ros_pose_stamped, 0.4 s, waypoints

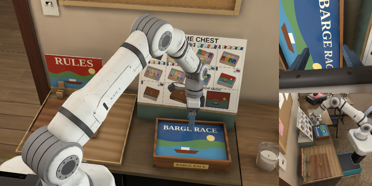R 540 -348 98, -21 -1 -98, 98 5 -21, 75. Base. Camera -395 -282 1007, 76 12 -64, 15 -99 0
pose: {position: {x: 0.5399, y: -0.3483, z: 0.0978}, orientation: {x: -0.685, y: -0.721, z: 0.076, w: 0.071}}
gripper: {position: 0.0754}
base: {forward: 0.0000, left: 0.0000, turn_left: 0.000}

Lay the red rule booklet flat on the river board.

pose: {position: {x: 0.5598, y: -0.2280, z: 0.1538}, orientation: {x: -0.691, y: -0.718, z: 0.059, w: 0.055}}
gripper: {position: 0.0354}
base: {forward: 0.0000, left: 0.0001, turn_left: 0.000}
